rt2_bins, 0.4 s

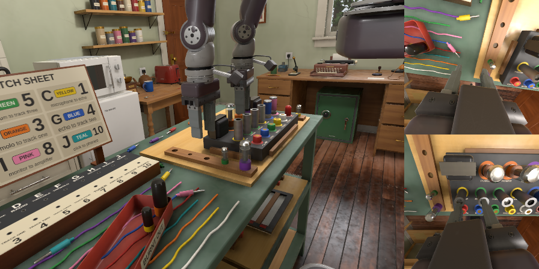R 401 55 154, 0 0 -100, 20 -98 0, 46. L 400 277 153, 1 0 -100, -1 -100 0, 46. Base. Camera 48 767 372, 55 -75 -36, -82 -57 -6

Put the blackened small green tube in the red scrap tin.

0 128 106 125 128 128 128 131 128 128 128 128 128 128 131 128 128 128
